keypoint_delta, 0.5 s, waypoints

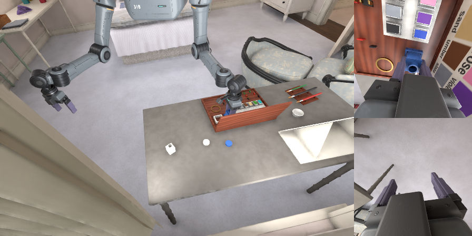R -682 622 649, 0 100 0, -97 0 23, 94. L 241 728 645, 0 100 0, 20 0 -98, 37. Base. Camera 789, -7 75 65, 100 9 0

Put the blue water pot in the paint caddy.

R500500500 L501512500498501510502501491 B500500500
